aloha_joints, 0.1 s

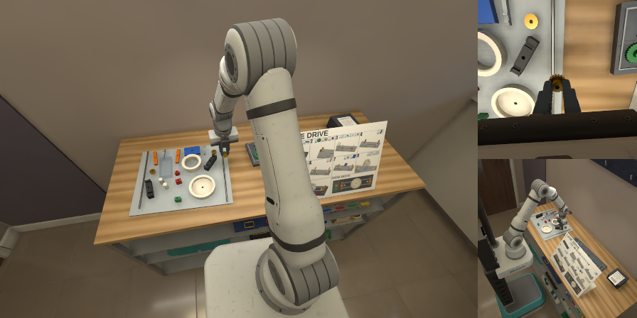R joints -13 34 110 0 36 8, 553 116 116, 0 0 -100, 8 -100 0, 15. Torso joints 598. Base. Head -9 52. Camera -2 138 763, 61 -9 -78, -15 -99 0
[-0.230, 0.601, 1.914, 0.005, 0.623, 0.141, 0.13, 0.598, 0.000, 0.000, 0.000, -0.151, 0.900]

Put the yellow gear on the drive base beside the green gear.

[-0.117, 0.626, 1.864, 0.005, 0.651, 0.020, 0.06, 0.598, 0.000, 0.000, 0.000, -0.154, 0.899]
